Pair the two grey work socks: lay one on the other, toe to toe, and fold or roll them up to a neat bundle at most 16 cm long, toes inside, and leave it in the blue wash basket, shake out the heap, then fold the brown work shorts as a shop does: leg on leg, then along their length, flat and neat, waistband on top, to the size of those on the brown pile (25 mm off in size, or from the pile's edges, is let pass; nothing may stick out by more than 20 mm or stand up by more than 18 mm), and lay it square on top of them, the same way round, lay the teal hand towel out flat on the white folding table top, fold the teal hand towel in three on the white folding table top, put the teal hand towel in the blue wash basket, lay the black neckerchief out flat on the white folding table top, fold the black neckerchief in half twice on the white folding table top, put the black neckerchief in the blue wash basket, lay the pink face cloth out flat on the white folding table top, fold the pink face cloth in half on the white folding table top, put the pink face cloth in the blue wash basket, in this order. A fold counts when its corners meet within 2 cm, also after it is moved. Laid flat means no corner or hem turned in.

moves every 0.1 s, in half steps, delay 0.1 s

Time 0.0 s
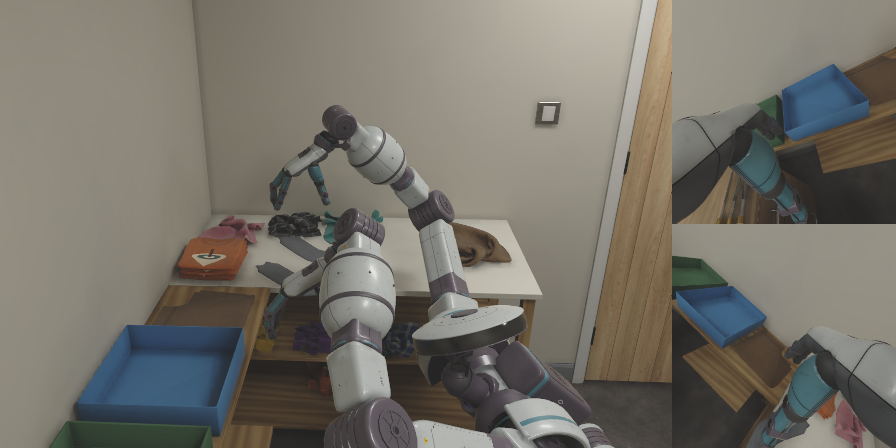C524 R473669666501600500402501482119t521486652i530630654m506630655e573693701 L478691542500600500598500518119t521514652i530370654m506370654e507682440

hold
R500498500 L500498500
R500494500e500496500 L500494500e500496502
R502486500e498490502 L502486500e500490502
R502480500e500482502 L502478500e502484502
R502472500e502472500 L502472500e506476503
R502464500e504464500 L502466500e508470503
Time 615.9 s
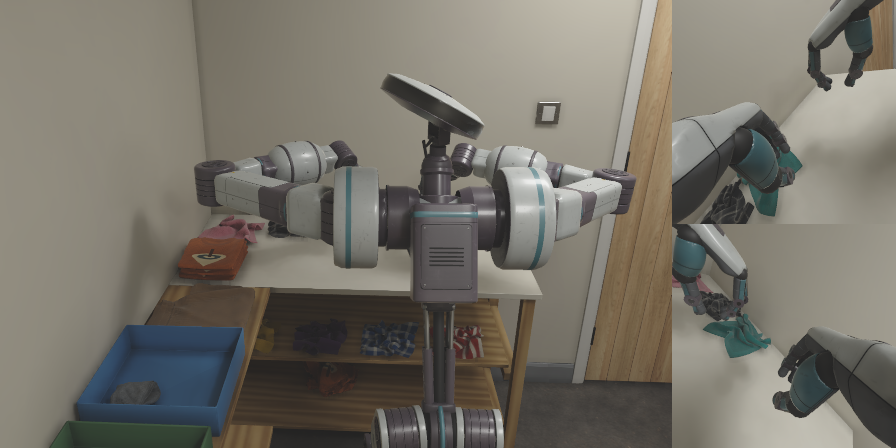C524 R583705752494598517467482593027t521534653i530581654m506581655e693660656 L528705755508599511447513416026t521465653i530419654m506419654e414652662

hold
hold
R492504505500498500500 L493504505
R479508512498496500500 L487508511498498502500
R462514521496494500500 L474514520498494502500
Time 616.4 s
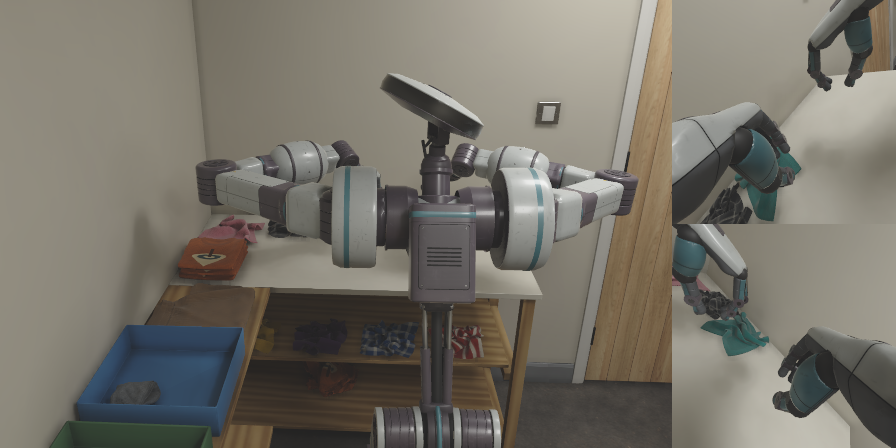C524 R582706752494598516466482592027t521534653i530581654m506581655e691660657 L527706755508599511447513417026t521465653i530419654m506419654e414652662

R451518528496494498500 L468518525498494502500
R441526533496492498500 L461526531498492502500
R434530538496490498500e444508547 L459530534498492502500
R434534538496490498500e440506547 L459534534498490502500
R436534539498490498500e440508543 L459536534498490502500
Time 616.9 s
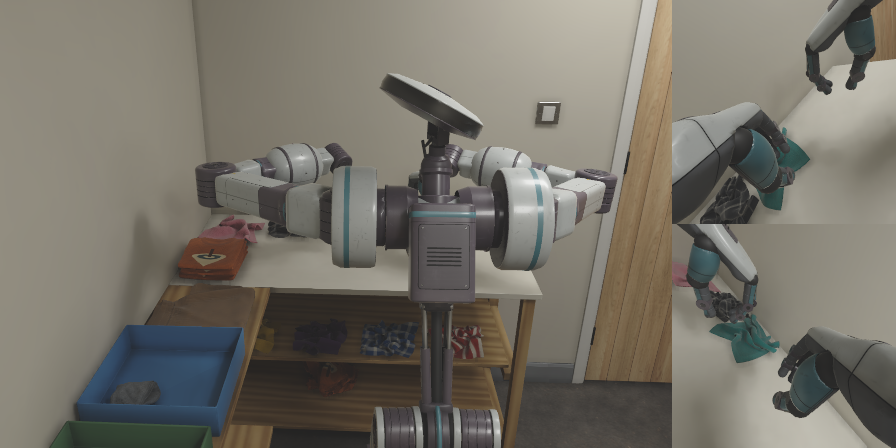C524 R568712760495599512459487590027t521534653i530581654m506581655e677662669 L518712762505599509452510413026t521465653i530419654m506419654e414654662

R437536537498490498500 L461536535498492502500
R439538537496488498500 L463540533498492502500
R441540537496488498500 L463540533498492502500
R442542537496490500500 L463542535498490502500e507506507
R443546535496492498500 L465546535496492502500
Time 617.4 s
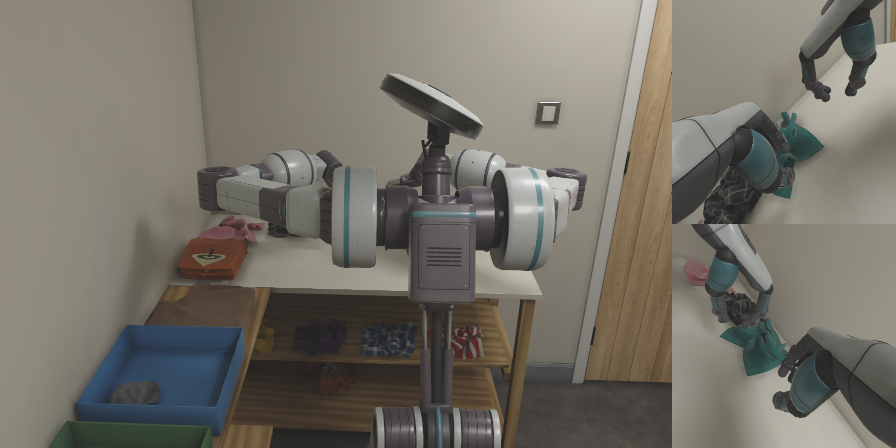C524 R552721769496600508450491586027t521534653i530581654m506581655e661666679 L508721771504600507459508409026t521465653i530419654m506419654e415657663

R445548535496492498500 L469548533498492502500
R447550535498492498500e431516526 L469552531498492502500
R449552536498492498500e434516522 L471554532498492502500
R455548532498492498500e436516518 L475548530498494502500
R461546527498494498500 L480546526498494502500
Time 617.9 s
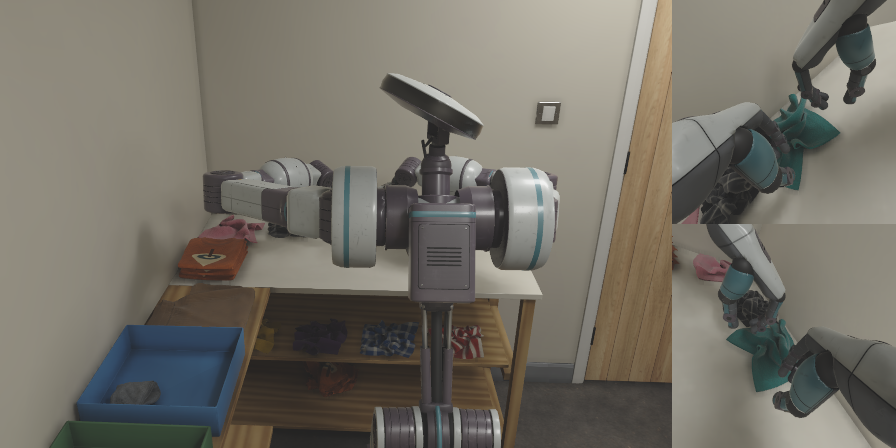C524 R539734779498600503444496583027t521534653i530581655m506581655e642671685 L500734780502600504465504406026t521465653i530419654m506419654e419662665

R472534520500496500500 L484534521
R481526512500496500500 L491524511500498502500
R492512505 L493512505
hold
hold
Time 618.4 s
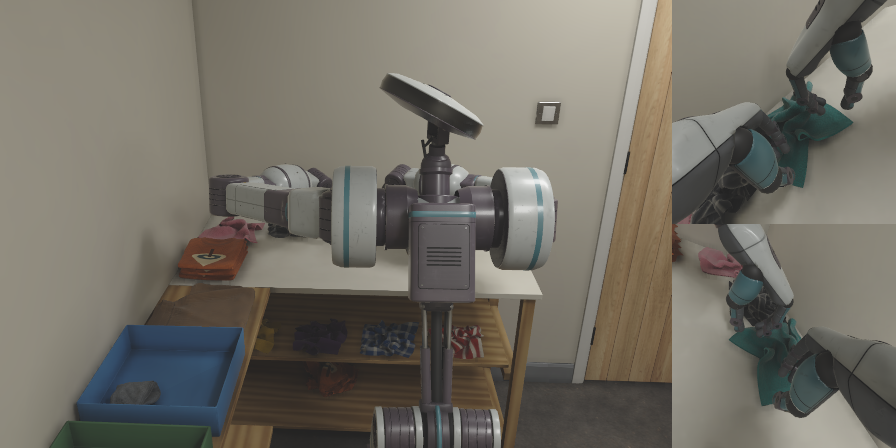C524 R533741782498600502441497581027t521534653i530581655m506581655e635673686 L497741784501600502467503406026t521465653i530419654m506419654e421664667

hold
hold
hold
R500500502
R502500502 L502500500
hold
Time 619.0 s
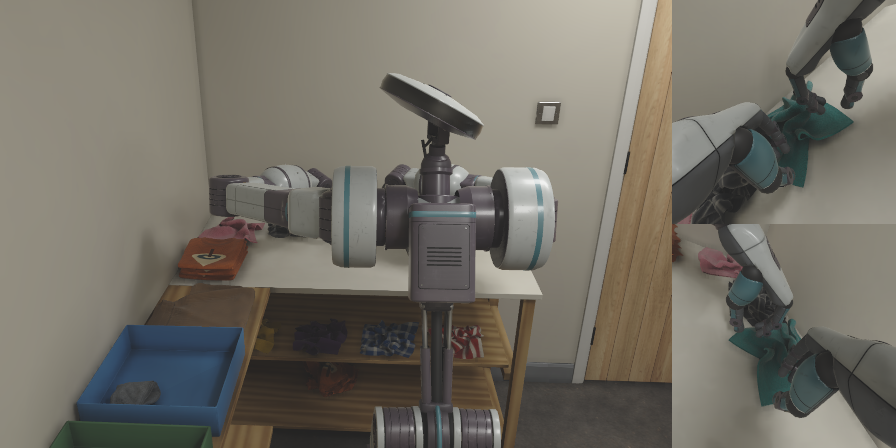C524 R533741782498600503441497581027t521534653i530581655m506581655e636673686 L497741784501600503467503406026t521465653i530419654m506419654e421664667

hold
hold
R498506502 L500504500
R496512502 L500508502
R494518503 L498516502
R492524505 L498522502
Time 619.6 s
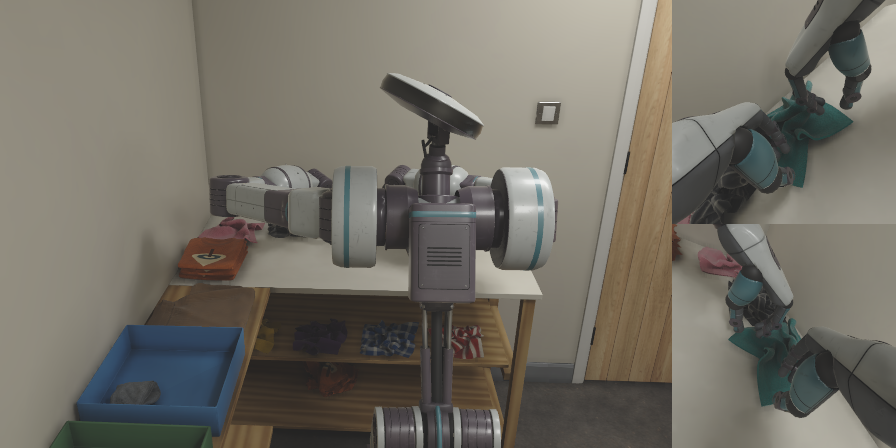C524 R533743783498600503441497581027t521534653i530581655m506581655e634674686 L497742784501600503467503406026t521465653i530419654m506419654e421665667

R490528505498500500500 L498526502500498500500
R490526503 L498524502
R493518505 L498518502
R496514504 L498512500
L500506500
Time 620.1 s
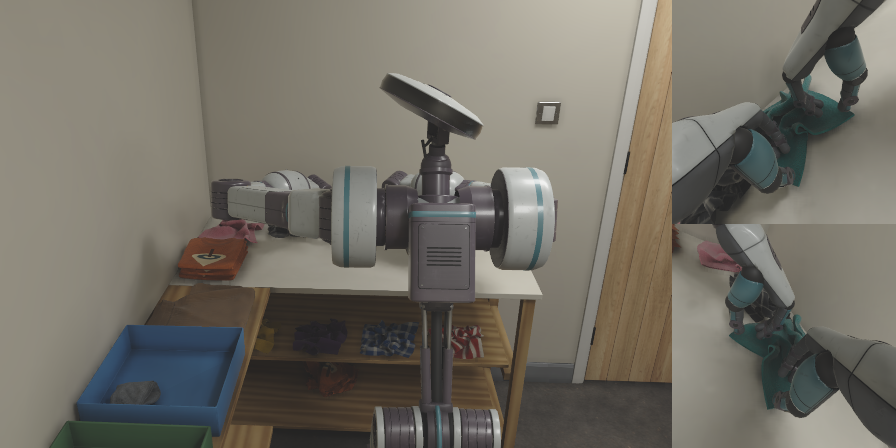C524 R531748784498600501441498581027t521534653i530581655m506581655e630678686 L496748784501600503468503405026t521465653i530419654m506419654e422667667

hold
hold
hold
R500502500
R500504500 L500504500
R500506500 L500506500
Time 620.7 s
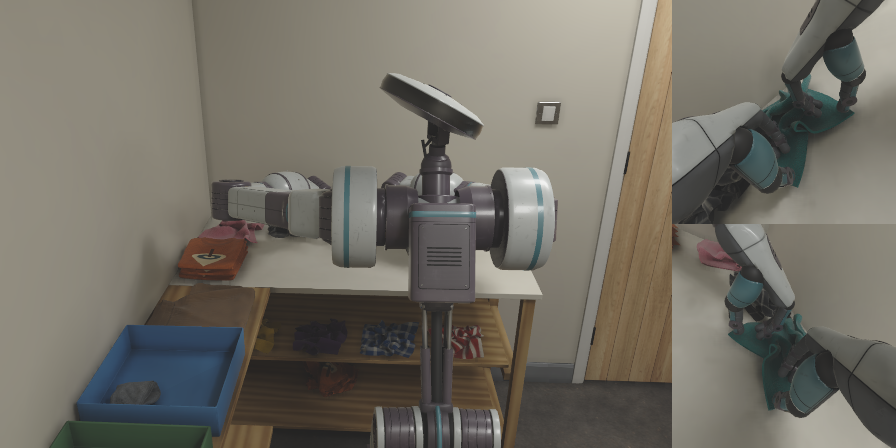C524 R531749784498600502441498581027t521534653i530581655m506581655e630678686 L496749784501600503468503405026t521465653i530419654m506419654e422668667

R500506500 L500506500
R500508500 L500506500
R500508500
R498508500 L500506500t500501500
R498508500 L500508500
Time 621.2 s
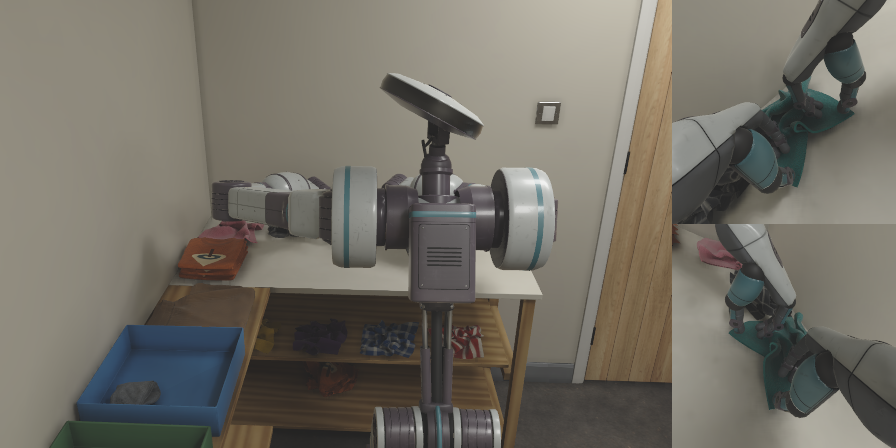C524 R531751784498600502441498581027t521534653i530581654m506581655e630679686 L496749784501600503468503405026t521465653i530419654m506419654e422668667

R500508500
L500508500498500500500
Rt501500500 Lt501501500
Li500499500
hold
Rt501501500i500499500m500498500 Lt501500500i500501500m500501500
R500508502t501504500i500495500m500495500 Lt500496500i500504500m500504500
Rm500495500
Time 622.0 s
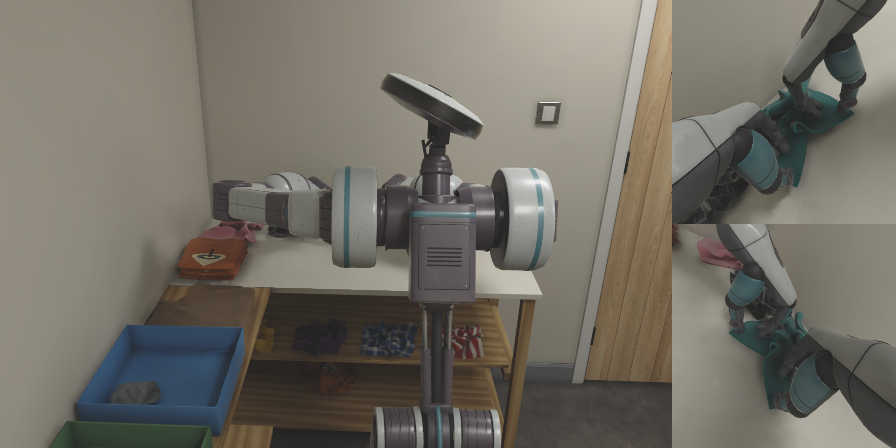C524 R531751784498600502441498581024t521535653i530580655m506579655e630679686 L496749784501600503468503405024t521465653i530420654m506420654e423668667

Rt500505500i500495500m500495500 Li500504500m500504500
Rt500504500i500495500m500495500 Lt500496500i500504500m500504500
R500510500t500504500i500495500m500495500 Li500504500m500504500
Rt500505500i500495500m500495500 L498508502t500496500i500505500m500504500
Rt500505500i500494500m500495500 L498510502t500496500i500505500m500504500
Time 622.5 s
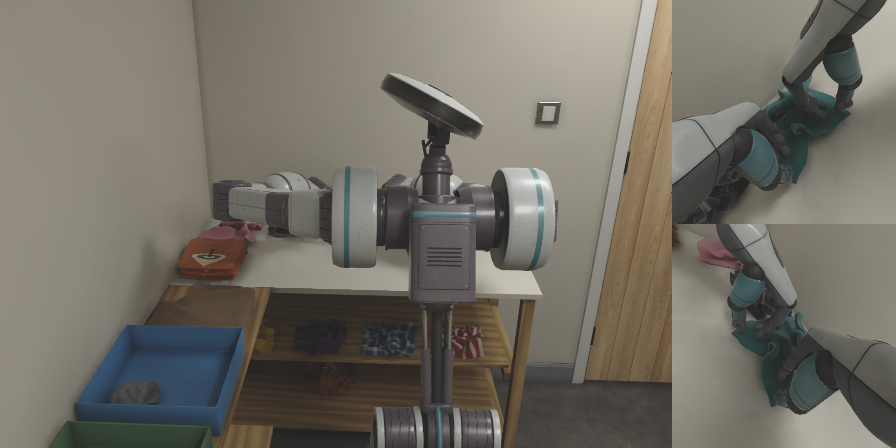C524 R530751784498600502441498581011t521540653i530572655m506571655e630679686 L496749784501600503468503405013t521460653i530426655m506426654e423668667

Rt501505500i500494500m500495500 Lt500496500i500505500m500504500
R502508502t501506500i500494500m500495500 Lt500496500i500506500m500504500
Rt501506500i500493500m500495500 Lt500496500i500506500m500504500
R502510502t500506500i500493499m500494500 Lt500495500i500507499m500504500
R500510500t500506500m500495500 Lt500495500i500507499m500504500
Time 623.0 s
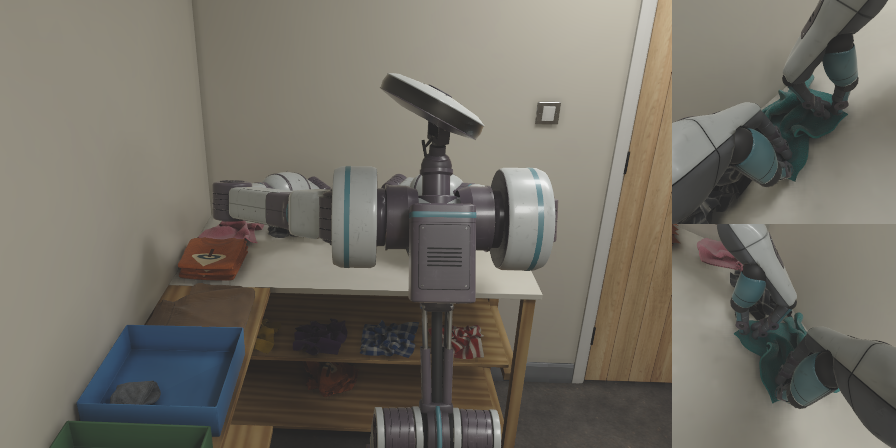C524 R530751784498600502441497581000t521547654i530564655m506564655e630679686 L496749784501600503468503405002t521455653i530433655m506432654e423668667

Rt500507500 Lt500495500i500506499m500505500
Rt500506499 L498508500t500494500m500505500
Rt502516494i499490496m501494497 Lt500493499m500505500
Rt503528489i499482493m501490495 Lt500492499
Rt505535484i498477489m501488493 L498510502t501486495i499508497m501504498
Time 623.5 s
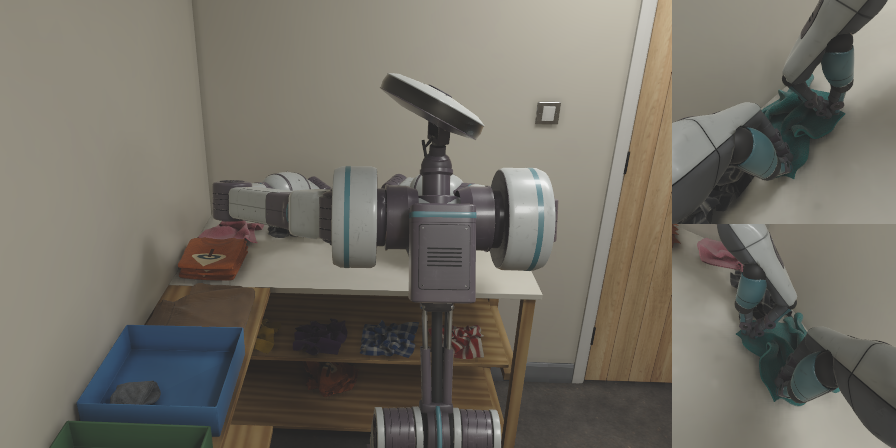C524 R530751784498600502441497581000t520551653i531562655m506559654e630679686 L496749784501600502468503405000t521450654i530437655m505438655e423668667

Lt503475490i499517493m501507496
Lt505466484i498524489m501510494
Rm502494496
L498508500
hold
R502510502
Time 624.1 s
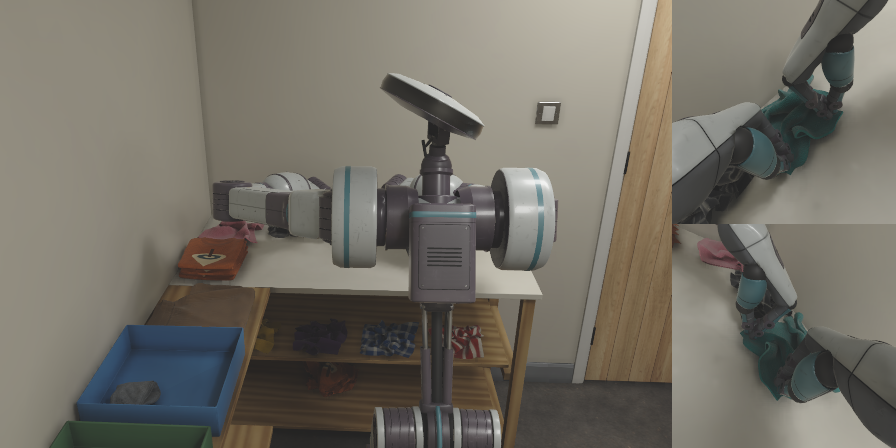C524 R530751784498600502441497581000t520554653i532561655m505557652e630679686 L496749784501600502468503405000t520446653i531438655m506441653e423668667

L498510502
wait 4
L498510500
hold
hold
hold
R504510498500500498500 L498510498500502500500
R509508493 L499508494500504500500
R515508487500498498500 L499508486498506500500
R520508482498496500500 L500508480498508500500
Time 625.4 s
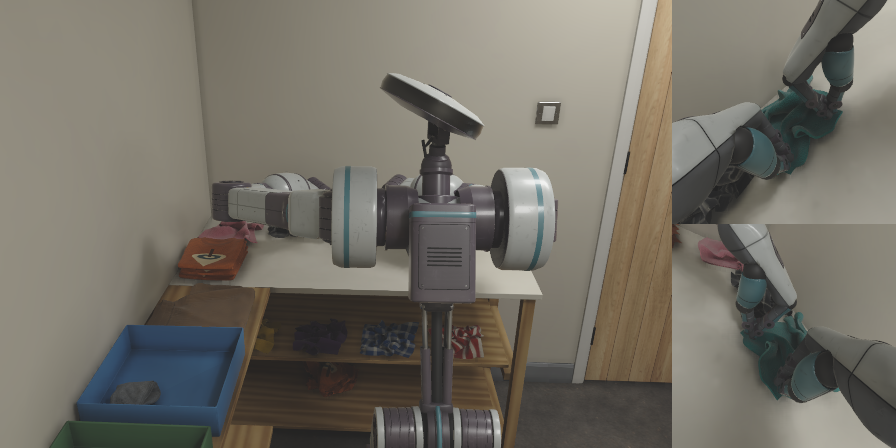C524 R531751783499600502441497581000t520554653i532562655m505557652e632679686 L496749784501600503466503406000t520446653i531438655m506441653e422668667

R524508476498494500500 L500508476500510500500
R527508472 L500508474500512500500
R529508470500494498500 L500508472498512500500
R529508470500494498500 L503508470498512500500
R527508470498494500500 L503508470498512500500
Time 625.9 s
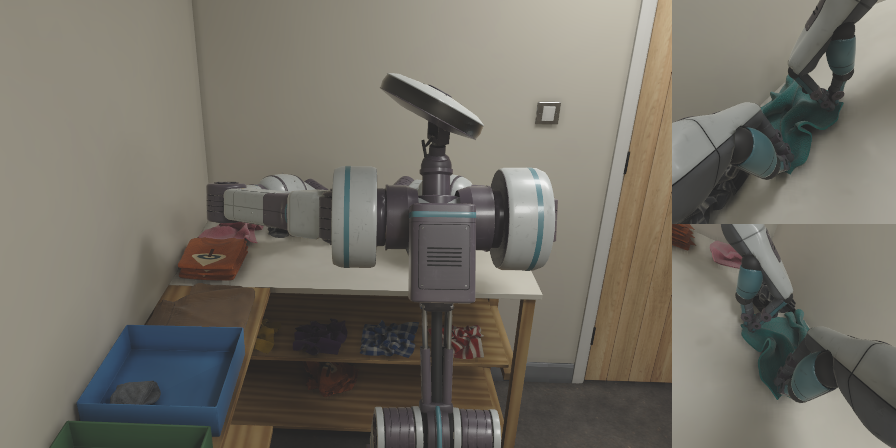C524 R537751777499600503437497578000t520554653i532562655m505557652e642680683 L497749777501600503458503409000t520446653i531438655m506441653e418668663

R527508468498494500500 L503508470498512500500
R527508468 L503510470498512500500
R525508468498494498500 L503510470498512500500
R525508470498494498500 L503508470498512500500
R525508470498494500500 L503508470498512500500
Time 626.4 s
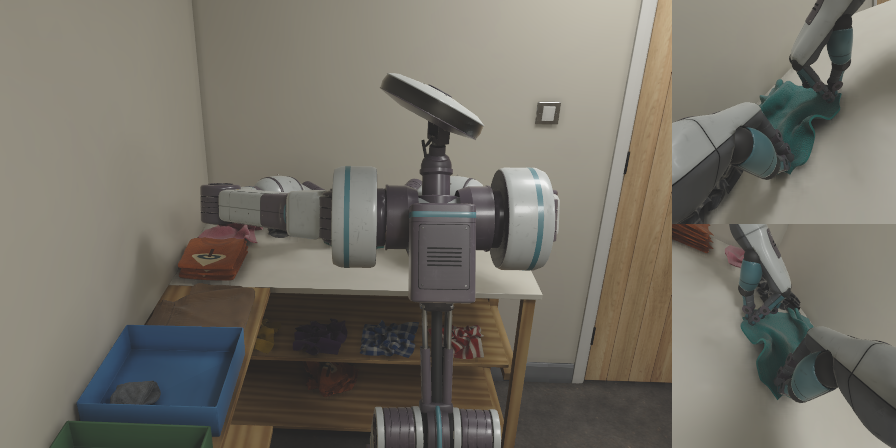C524 R543751769499600502433497575000t520554653i532562655m505557652e651680679 L498749770502600503449503414000t520446653i531438655m506441653e414668660

R525508468498496500500 L503510470498512500500
R525508466498496500500 L505508468500512500500
R525508468 L505508468500510500500
R525508468498496498500 L503508468498508500500
R523508468 L503508468498508500500
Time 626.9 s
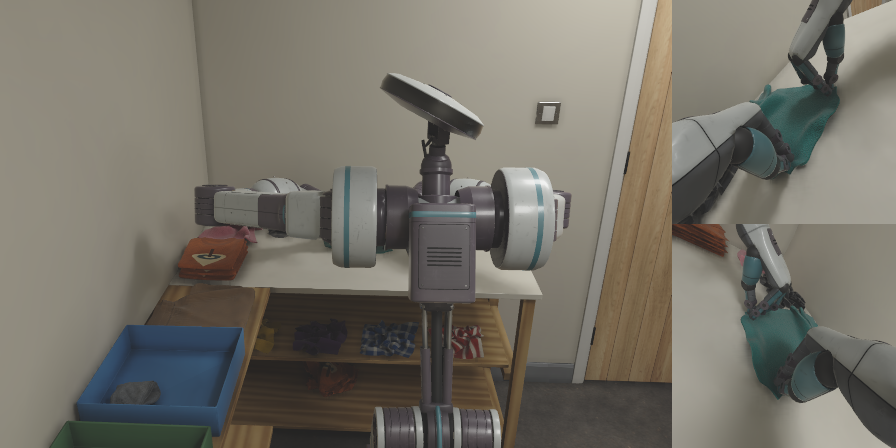C524 R549751761498600502431497573000t520555653i532562655m505557652e660681675 L499750763502600503441504419000t520446653i531438655m506441653e411667656

R523508468 L503508468498510502500
R525508468500498500500 L505508468498510502500
R525508466500496500500 L505508468498510500500
R525508466 L505508468498508500500
R523508466498496498500 L505508468498508500500
